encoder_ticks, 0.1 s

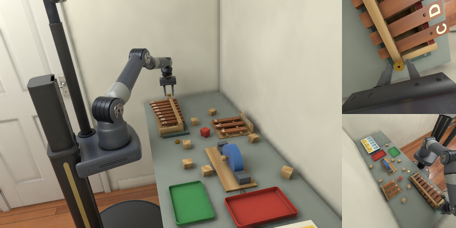R joints -45 71 34 0 75 154, 525 456 86, 0 -1 -100, -94 33 0, 40. Torso joints 525. Base. Camera -17 -1040 737, 30 84 -45, 92 -38 -9
1541,2857,2434,2043,2904,3802,40,525,0,0,2048

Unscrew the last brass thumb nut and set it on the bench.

1541,2858,2432,2045,2907,3910,21,525,0,0,2048
